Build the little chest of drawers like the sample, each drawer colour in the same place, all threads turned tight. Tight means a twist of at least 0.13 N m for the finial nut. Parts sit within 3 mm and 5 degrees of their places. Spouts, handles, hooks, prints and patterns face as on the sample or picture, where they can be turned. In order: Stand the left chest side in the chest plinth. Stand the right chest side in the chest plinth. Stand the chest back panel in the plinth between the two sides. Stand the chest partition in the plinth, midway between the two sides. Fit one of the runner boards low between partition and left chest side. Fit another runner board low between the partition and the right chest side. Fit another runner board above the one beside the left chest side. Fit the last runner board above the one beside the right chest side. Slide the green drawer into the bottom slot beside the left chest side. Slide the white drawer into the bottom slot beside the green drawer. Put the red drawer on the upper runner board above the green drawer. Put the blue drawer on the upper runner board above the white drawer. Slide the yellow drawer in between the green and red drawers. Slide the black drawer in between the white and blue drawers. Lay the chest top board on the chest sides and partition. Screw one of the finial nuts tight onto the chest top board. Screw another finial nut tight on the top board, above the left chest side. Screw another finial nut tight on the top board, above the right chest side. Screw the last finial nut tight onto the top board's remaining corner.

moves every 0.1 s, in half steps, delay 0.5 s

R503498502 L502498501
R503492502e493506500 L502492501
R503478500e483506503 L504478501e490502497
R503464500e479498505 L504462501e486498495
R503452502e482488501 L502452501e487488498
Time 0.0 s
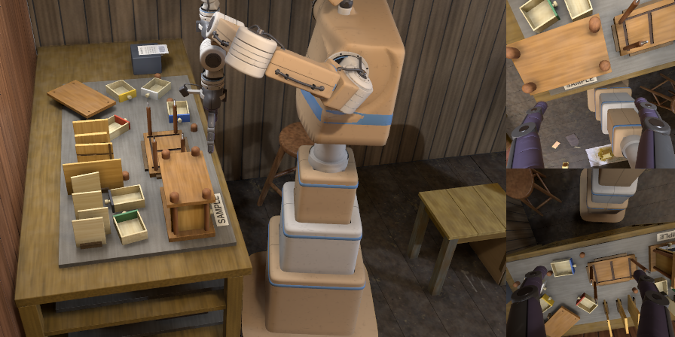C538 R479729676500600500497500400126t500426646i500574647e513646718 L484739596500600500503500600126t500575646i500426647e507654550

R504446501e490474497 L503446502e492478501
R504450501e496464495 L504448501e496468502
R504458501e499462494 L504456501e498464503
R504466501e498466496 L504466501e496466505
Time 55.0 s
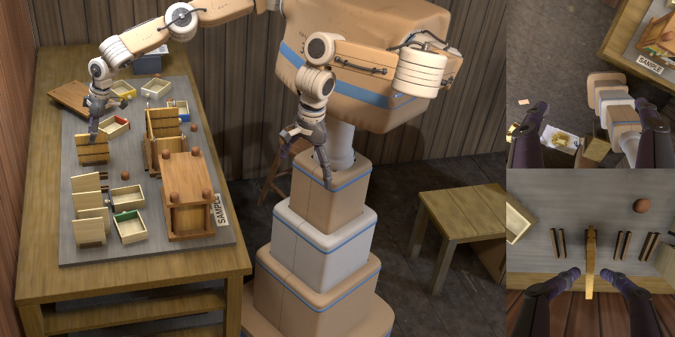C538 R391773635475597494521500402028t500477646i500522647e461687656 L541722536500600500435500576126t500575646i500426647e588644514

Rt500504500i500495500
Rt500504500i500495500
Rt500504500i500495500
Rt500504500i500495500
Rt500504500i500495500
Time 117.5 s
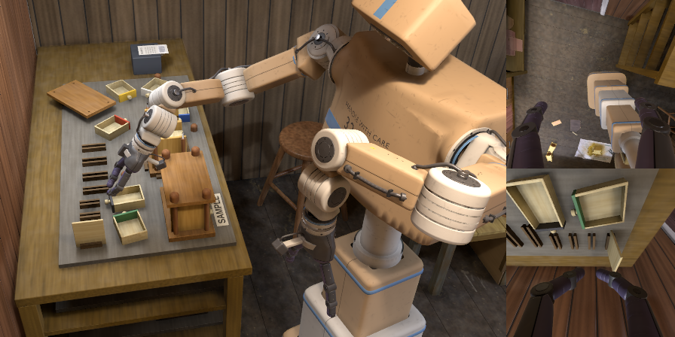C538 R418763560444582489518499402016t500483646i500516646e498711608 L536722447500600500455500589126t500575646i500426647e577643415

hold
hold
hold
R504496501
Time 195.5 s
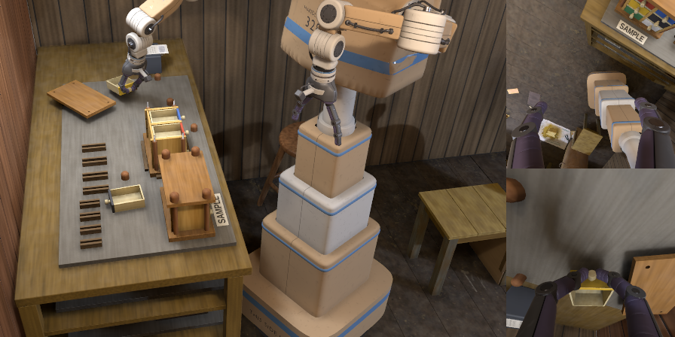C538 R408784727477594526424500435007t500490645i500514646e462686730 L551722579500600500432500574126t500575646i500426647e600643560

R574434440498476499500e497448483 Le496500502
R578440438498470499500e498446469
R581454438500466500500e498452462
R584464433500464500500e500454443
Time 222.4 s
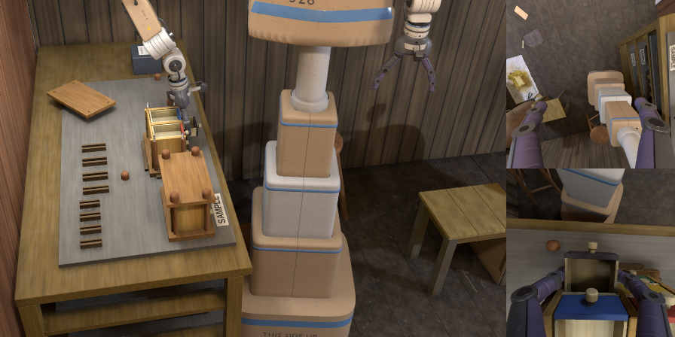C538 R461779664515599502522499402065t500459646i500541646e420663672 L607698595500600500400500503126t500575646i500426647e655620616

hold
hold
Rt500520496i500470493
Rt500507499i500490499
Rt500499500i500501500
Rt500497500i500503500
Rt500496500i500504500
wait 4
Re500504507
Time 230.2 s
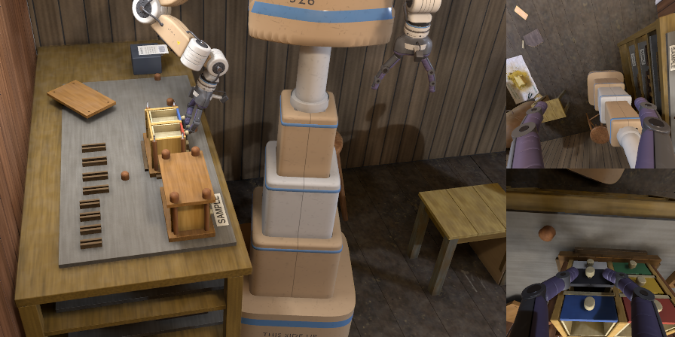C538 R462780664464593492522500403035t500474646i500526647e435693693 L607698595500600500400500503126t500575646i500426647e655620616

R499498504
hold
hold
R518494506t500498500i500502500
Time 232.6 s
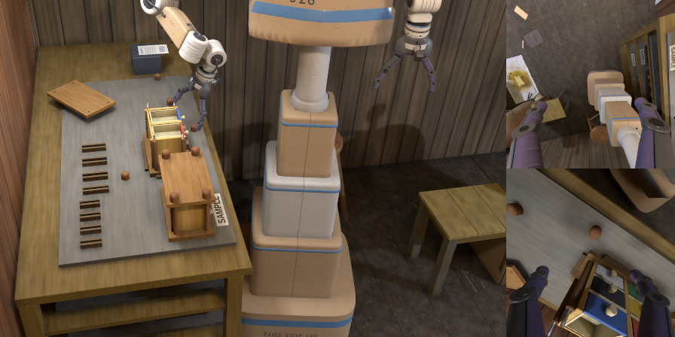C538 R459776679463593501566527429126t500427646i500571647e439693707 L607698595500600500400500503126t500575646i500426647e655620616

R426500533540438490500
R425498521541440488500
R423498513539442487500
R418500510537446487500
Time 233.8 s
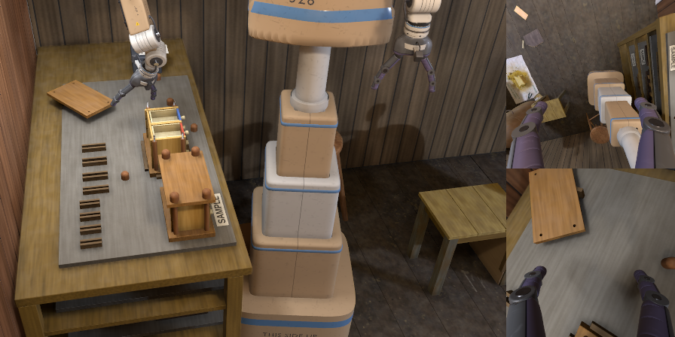C538 R412778699462588528578515561126t500425646i500574647e419663685 L607698595500600500400500503126t500575646i500426647e655620616

R406508547503494500500
R427506538
R450502528
R473498517502500501500
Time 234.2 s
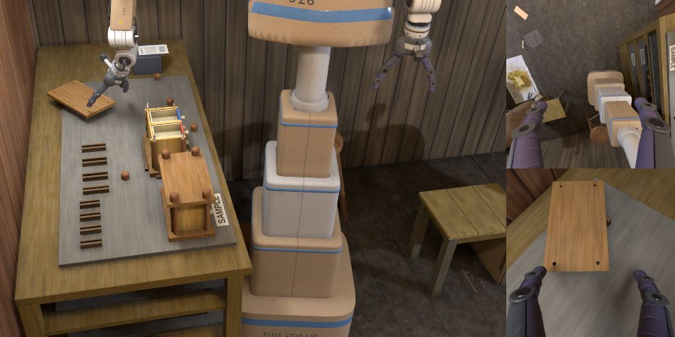C538 R388781707462587531567503574126t500425646i500574647e419662686 L607698595500600500400500503126t500575646i500426647e655620616

hold
hold
R503498502
hold
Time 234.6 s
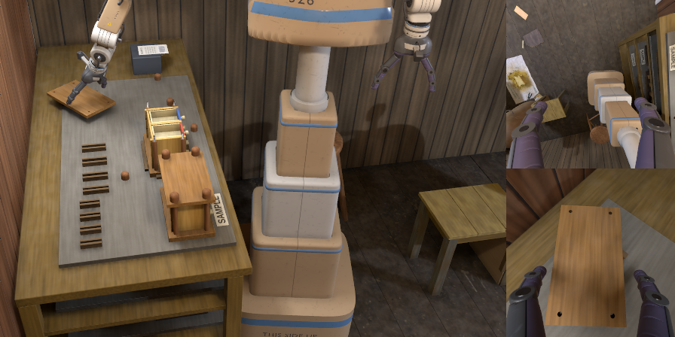C538 R370783716462587532564500576126t500425646i500574647e421671689 L607698595500600500400500503126t500575646i500426647e655620616

hold
Rt500497499i500503499
Rt500489494i500511494
Rt500480487i500521488
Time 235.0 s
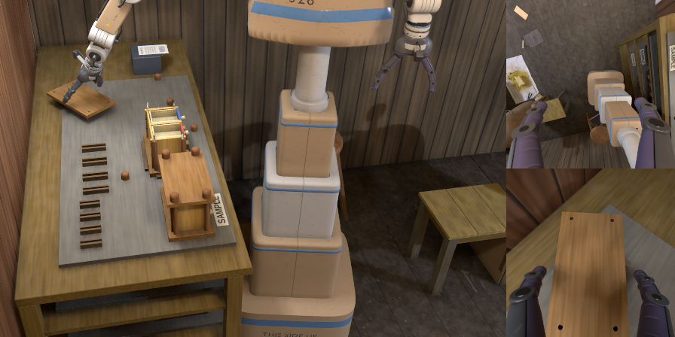C538 R367783717462586533564499577126t500425646i500574647e423673690 L607698595500600500400500503126t500575646i500426647e655620616

Rt500477483i500524484
Rt500483486i500519486
Ri500511491
hold
hold
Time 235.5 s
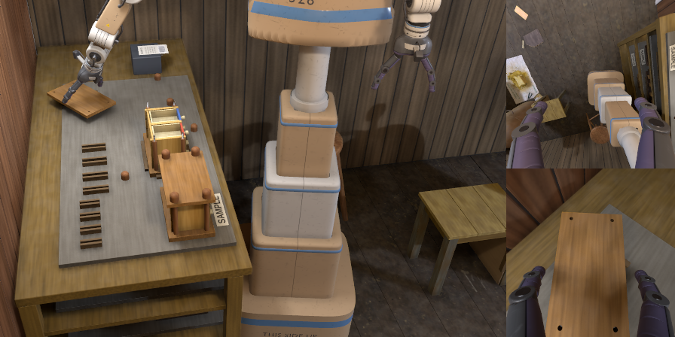C538 R367783717462586533564499576126t500422644i500577646e423674690 L607698595500600500400500503126t500575646i500426647e655620616

R499506504t500502502i500497502
R497516508t500512510i500487509
R494518511
R494518511t500514511i500488508
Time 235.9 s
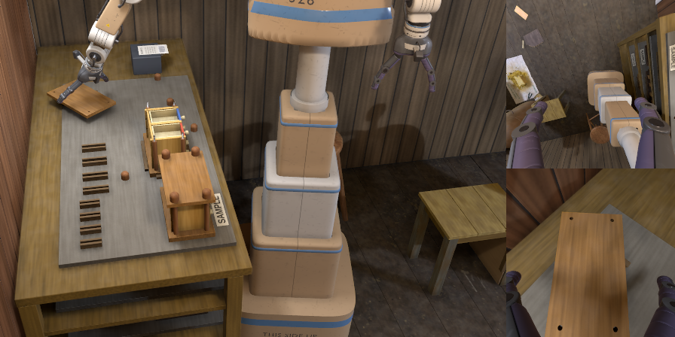C538 R367783717462586533564500576126t500399627i500600630e423674690 L607698595500600500400500503126t500575646i500426647e655620616

R493518510499500502500t500513509i500492505
R494514508t500505504i500491505
Rt500505503i500493504
R502500501i500494503
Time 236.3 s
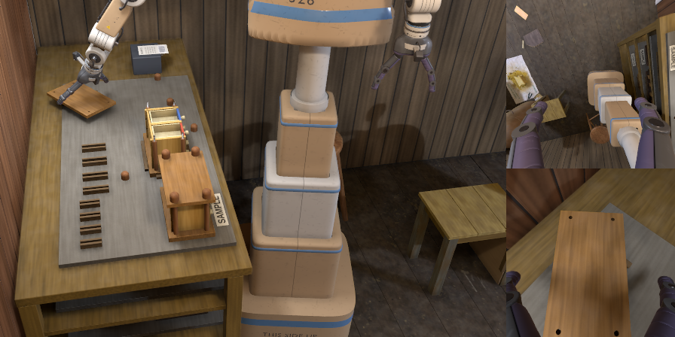C538 R367785718462587533564499576126t500401629i500598632e424677690 L607698595500600500400500503126t500575646i500426647e655620616

Rt500510504i500484506
Rt500503501i500494503
Rt500511504i500481506
Rt500496499i500507498
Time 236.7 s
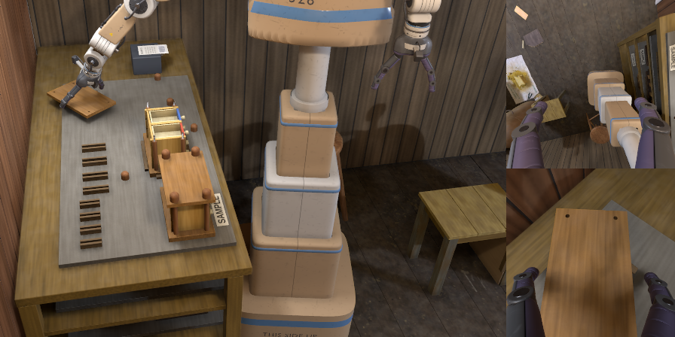C538 R365790720462587532565500576126t500417641i500585640e429687691 L607698595500600500400500503126t500575646i500426647e655620616

R503496502i500509497
Rt500493497i500513495
R503496502
Ri500501499
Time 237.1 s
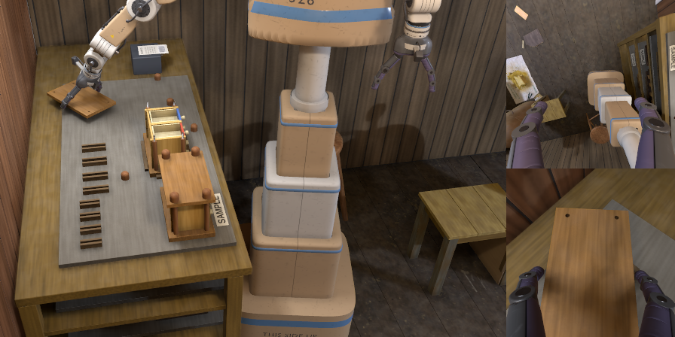C538 R365790719462586532565500576126t500424644i500573645e430688691 L607698595500600500400500503126t500575646i500426647e655620616

R502494501i500498501
hold
Rt500507504i500493504
Rt500506503i500493503
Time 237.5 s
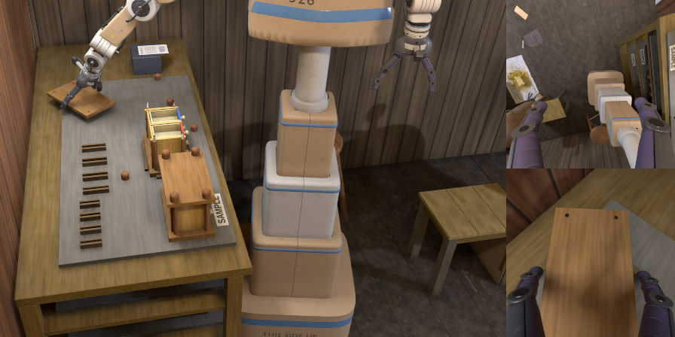C538 R365790720462586532565500576126t500420643i500580644e430688691 L607698595500600500400500503126t500575646i500426647e655620616

Rt500504503i500493503
Rt500502501i500494501
hold
Rt500503500i500494500
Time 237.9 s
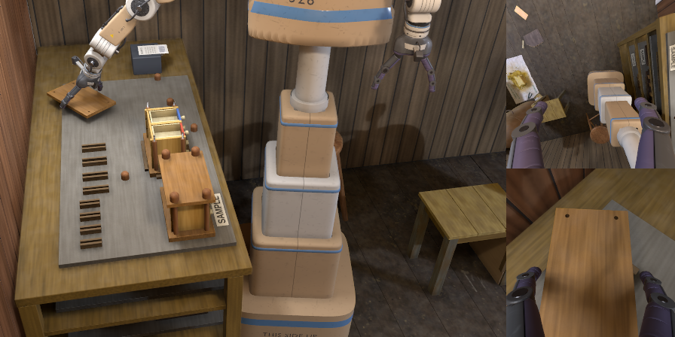C538 R365790719462586532564500576126t500419642i500581643e430687691 L607698595500600500400500503126t500575646i500426647e655620616

Rt500504500i500494500
Rt500505500i500494500
Rt500505502i500492503
Rt500516505i500474505
Rt500528506i500456503
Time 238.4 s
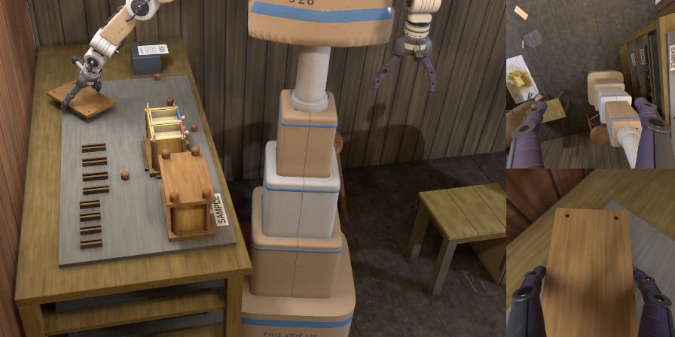C538 R365790719462586532565500576126t500426646i500572646e430687691 L607698595500600500400500503126t500575646i500426647e655620616

Rt500532505i500450501
R503488502t500532504i500449500
R502470501
R502458501
R507456498i500450500
R518450489
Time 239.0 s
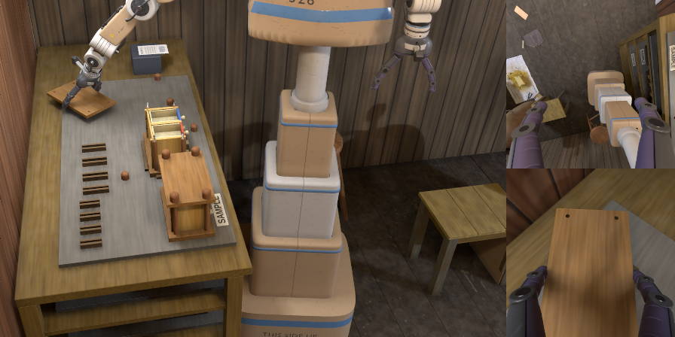C538 R365790719462586532565500576122t500430647i500568647e430687691 L607698595500600500400500503126t500575646i500426647e655620616

R536442474
R551430461
R563424452500502497500
R568420445500504497500
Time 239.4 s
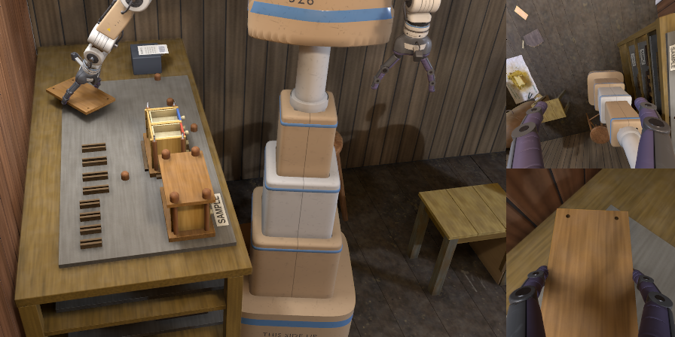C538 R365785719461586532564500577121t500430647i500568647e425679691 L607698595500600500400500503126t500575646i500426647e655620616

R566422447500508497500
R565432449500514497500
R565448446498518499500
R572464439498522499500
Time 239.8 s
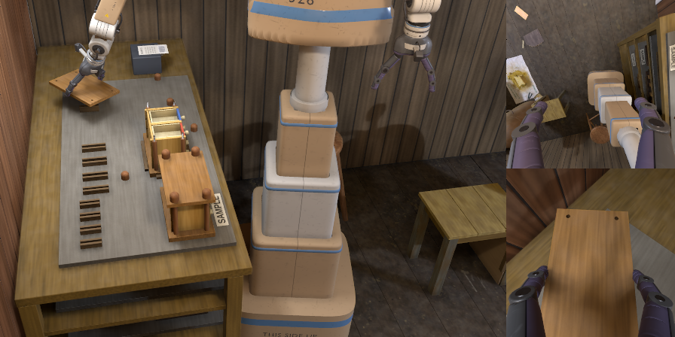C538 R371774714461586532564501577121t500430647i500568647e419660687 L607698595500600500400500503126t500575646i500426647e655620616

R579478434500524497500
R585486428500524497500
R589494426500524497500
R572494439500520500500
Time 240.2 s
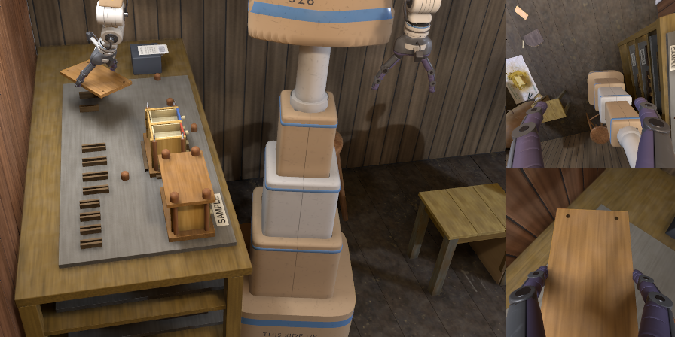C538 R385758702464587534568500573121t500430647i500568647e418641680 L607698595500600500400500503126t500575646i500426647e655620616

R542496466
R522498487500504500500
R515496493501504498500
R513496492501504498500
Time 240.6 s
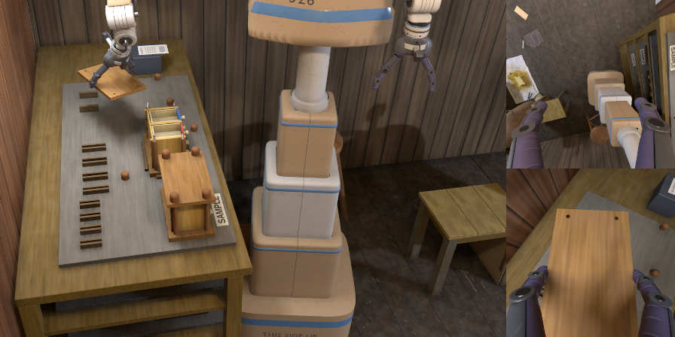C538 R402753687471588538580500560121t500430647i500568647e418640679 L607698595500600500400500503126t500575646i500426647e655620616

R513496492500504500500
R516496492
R516496492500504500500
R516496492e502514491
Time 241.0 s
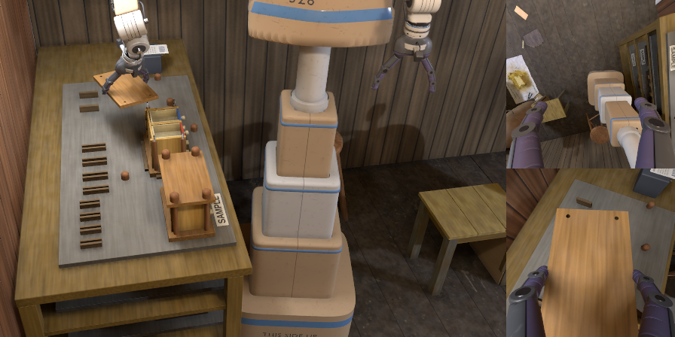C538 R413753678474588541585501553121t500430647i500568647e417650680 L607698595500600500400500503126t500575646i500426647e655620616

R516498492500504500500e502510484
R516496489e502508484
R514494491500504500500e500502483
R514496491e501500478
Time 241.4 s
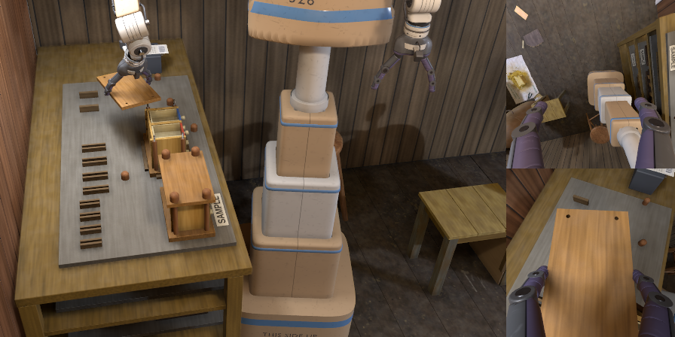C538 R415752676476588541586500550121t500430647i500568647e418654680 L607698595500600500400500503126t500575646i500426647e655620616

R513496489500504500500e501500478
R522494484500506500500e503500470
R539492471500510500500e508500449
R548490461502512501500e512498437
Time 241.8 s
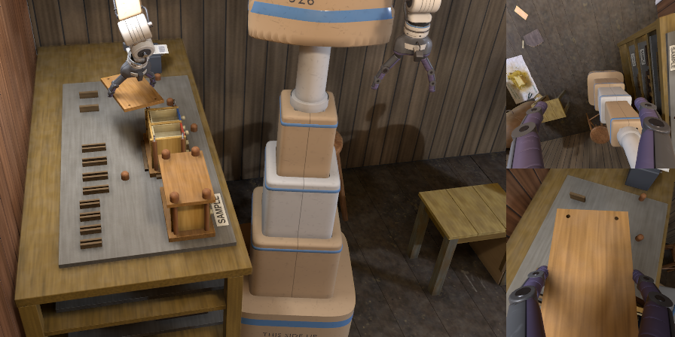C538 R418753673477588542588500548121t500430647i500568647e418656677 L607698595500600500400500503126t500575646i500426647e655620616

R553490455502514501500e517496430
R566488444502516501500e524500423
R577486435502520501500e535494409
R573490442503520500500e540490412
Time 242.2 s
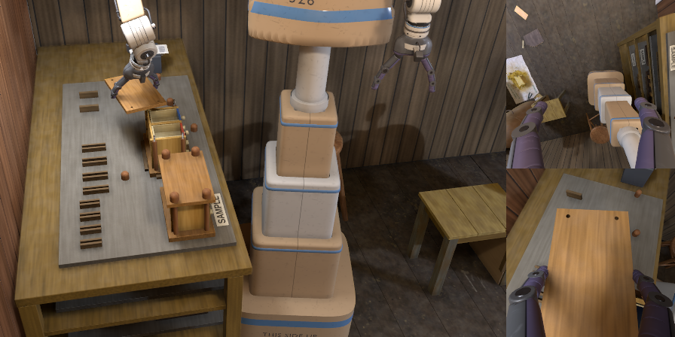C538 R422752670479588543589500545121t500430647i500568647e419655673 L607698595500600500400500503126t500575646i500426647e655620616

R556496454501516498500e535490432
R535508473500512500500e525496459
R516518489500508500500
R506528499
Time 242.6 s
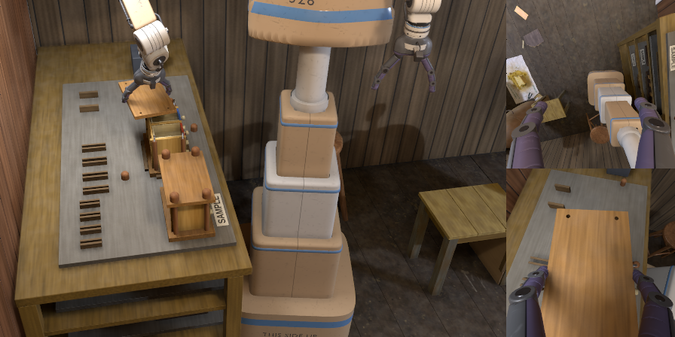C538 R433751660483587546594500535121t500430647i500568647e422655658 L607698595500600500400500503126t500575646i500426647e655620616

R503530502
R503518502t500530504i500449500
hold
hold
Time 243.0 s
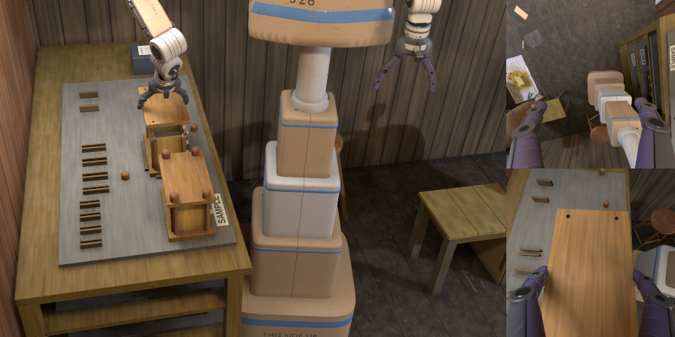C538 R445751649488586549597500523121t500430647i500568647e429653644 L607698595500600500400500503126t500575646i500426647e655620616

hold
R500500503
R500504503500500503500
hold
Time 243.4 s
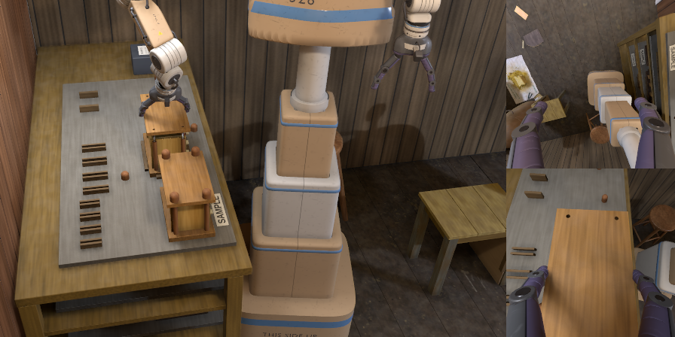C538 R446757649489586549598500522121t500430647i500568647e431657641 L607698595500600500400500503126t500575646i500426647e655620616

hold
hold
hold
R503496502
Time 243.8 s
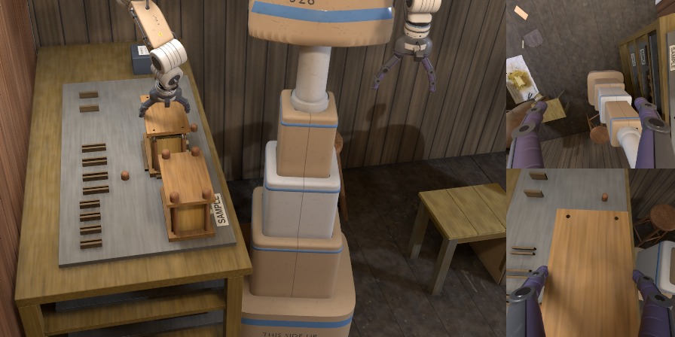C538 R446758649489586549598500522121t500430647i500568647e431657641 L607698595500600500400500503126t500575646i500426647e655620616

hold
R503500502
R502502504
R502504504
R503508502
R503512502
R502514501
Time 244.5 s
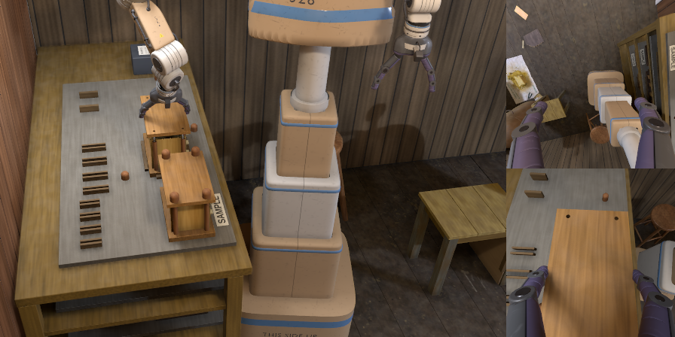C538 R446758649488586549598501522121t500430647i500568647e432658641 L607698595500600500400500503126t500575646i500426647e655620616

R502514501
R502514501
Ri500448500
hold
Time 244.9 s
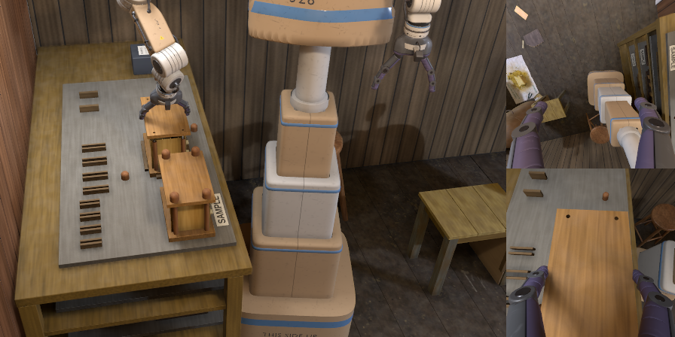C538 R446760649488586549598501522121t500430647i500568647e432659640 L607698595500600500400500503126t500575646i500426647e655620616

hold
R502498504t500523504i500460503
Rt500507502i500487503
Rt500499500i500501500
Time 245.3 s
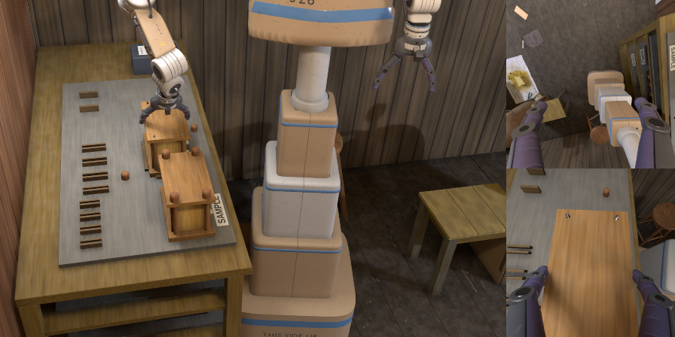C538 R446764649488586549598501522121t500430647i500568647e434661639 L607698595500600500400500503126t500575646i500426647e655620616

Rt500497500i500503500
Rt500496499i500505500
Rt500492497i500510498
Ri500508498
Rt500497498i500504498
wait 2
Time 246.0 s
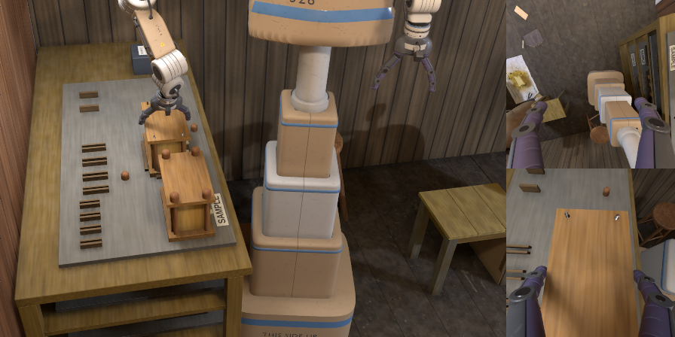C538 R446765649488586549598501522126t500427646i500571646e434662639 L607698595500600500400500503126t500575646i500426647e655620616

hold
hold
hold
R502496501
R502492501
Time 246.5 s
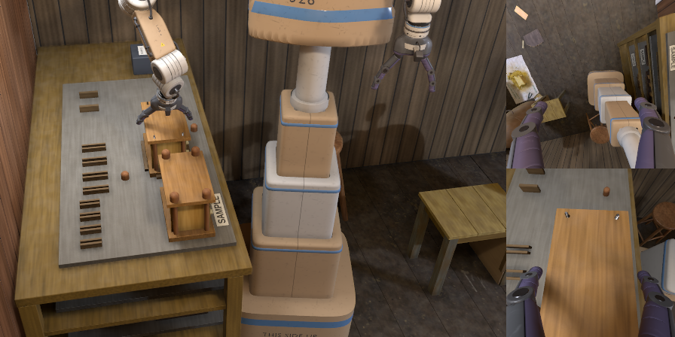C538 R446765649488586549598501522126t500421644i500578644e434662639 L607698595500600500400500503126t500575646i500426647e655620616

R503478502
R503462502
R503452502497502500500
R503450502494504501500
R502466504497504500500
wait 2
